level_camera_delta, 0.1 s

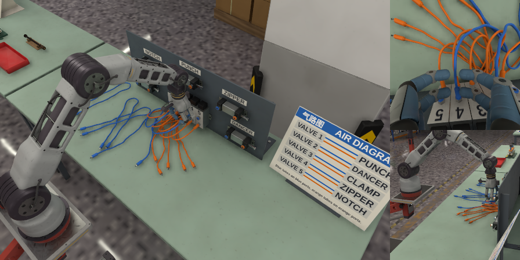R -78 976 946, 5 100 5, -67 0 74, 14, tips 19 -15 131, 18 15 131, -18 15 130, -18 -16 131. Base. Camera 1089, -2 74 67, 100 2 0

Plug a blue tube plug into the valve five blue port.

R472480477500532500499t500500500i500500500m500500500r500500500 B500500500
